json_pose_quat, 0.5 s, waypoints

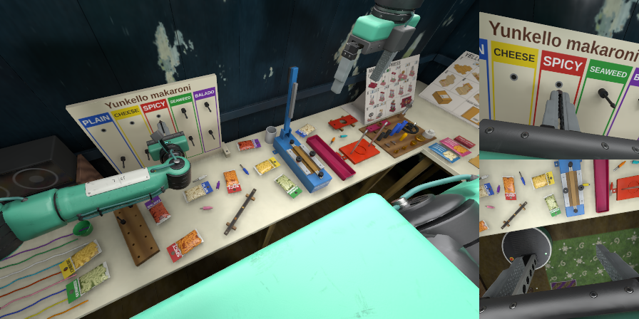R 394 -442 520, 0 0 -100, 1 -100 0, 110. L 694 -8 304, 100 0 0, 0 -100 0, 4. Base. Camera 136 -23 746, 57 -28 -78, -43 -90 1
{"right": {"position": [0.394, -0.442, 0.520], "rotation": [0.001, 1.000, 0.004, -0.001], "gripper": 0.110}, "left": {"position": [0.694, -0.008, 0.304], "rotation": [0.001, 0.707, 0.000, 0.707], "gripper": 0.004}, "base": [0.000, 0.000, 0.000]}

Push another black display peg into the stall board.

{"right": {"position": [0.395, -0.443, 0.519], "rotation": [0.001, 1.000, 0.004, -0.002]}, "left": {"position": [0.709, -0.008, 0.303], "gripper": 0.000}}
